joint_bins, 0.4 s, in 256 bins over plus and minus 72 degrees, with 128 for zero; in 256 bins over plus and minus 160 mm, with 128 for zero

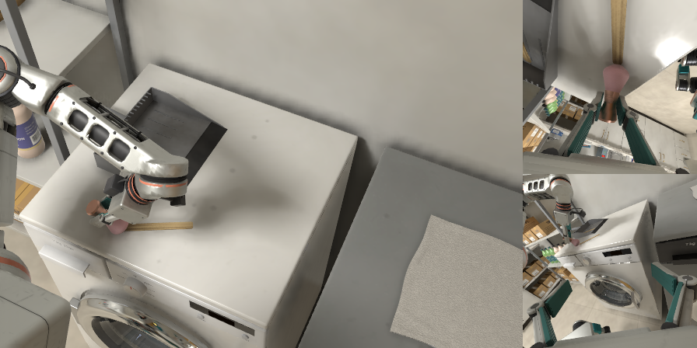R joints 48 45 -21 143 -114 67 -15, 470 -61 917, 22 93 -31, 92 -30 -24, 144. L joints -6 125 33 125 -114 141 -31, 373 450 913, -48 40 -78, -48 -86 -14, 27. Torso joints 125. Camera 413 -298 1952, 24 56 -79, 94 -35 3

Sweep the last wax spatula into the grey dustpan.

128 128 128 128 128 128 128 255 113 142 136 108 133 123 124 0 128
